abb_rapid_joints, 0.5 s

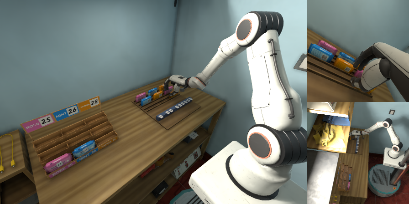R joints 26 37 110 -38 -41 40, 738 -185 926, 41 4 -91, 91 3 42, 34, tips 21 39 177, 34 94 178, 9 95 178, -14 57 94, -30 56 84. Torso joints 578. Base. Camera 56 459 1493, 65 -48 -59, -57 -82 4
MoveAbsJ [26.0,36.5,110.0,-38.1,-40.6,40.2], vmax, fine, tool0;
g_MoveTo 34.3;
Set_thumb [20.9,38.8,176.7];
Set_index [33.8,94.2,178.4];
Set_middle [9.3,94.6,177.9];
Set_ring [-14.2,57.0,94.0];
Set_little [-30.3,55.8,84.0];
Set_torso [578.3];
Set_base [0.0,0.0,0.0];

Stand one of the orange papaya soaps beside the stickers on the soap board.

MoveAbsJ [32.8,43.5,96.0,-60.4,-41.0,56.0], vmax, fine, tool0;
g_MoveTo 34.5;
Set_thumb [21.0,38.6,176.7];
Set_ring [-14.3,57.1,93.9];
Set_little [-29.9,55.7,83.7];
Set_base [-0.1,0.2,0.0];
